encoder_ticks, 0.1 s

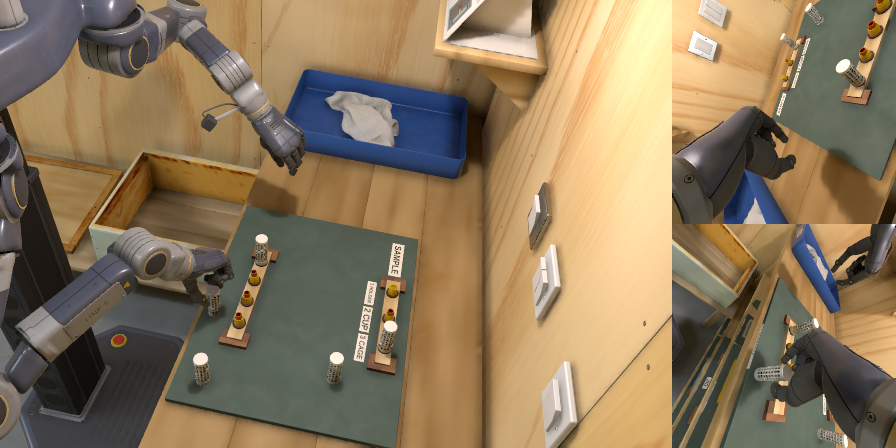R joints 68 45 -111 125 39 -61 -22, 346 -57 73, 28 -7 -96, 22 98 0, 21, tips 15 22 124, 15 72 125, 6 44 74, -10 40 66, -21 39 59. L joints 82 74 -96 129 47 -64 14, 416 249 164, 18 27 -95, -84 54 0, 11, tips 15 -29 124, 15 -65 125, 7 -43 74, -9 -40 66, -22 -39 60. Torso joints 651. Base. Camera 624 -722 996, -6 70 -71, 98 18 10
2823,2564,780,3468,2492,1356,1801,21,15,22,124,15,72,125,6,44,74,-10,40,66,-21,39,59,2976,2892,956,3518,2583,1323,2203,11,15,-29,124,15,-65,125,7,-43,74,-9,-40,66,-22,-39,60,651,0,0,2048

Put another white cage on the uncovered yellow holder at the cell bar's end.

2824,2565,779,3468,2492,1356,1801,18,15,26,124,15,69,125,6,43,75,-10,40,66,-21,39,59,2976,2891,956,3518,2583,1323,2203,11,15,-29,124,15,-65,125,7,-44,74,-9,-40,66,-21,-40,59,651,0,0,2048
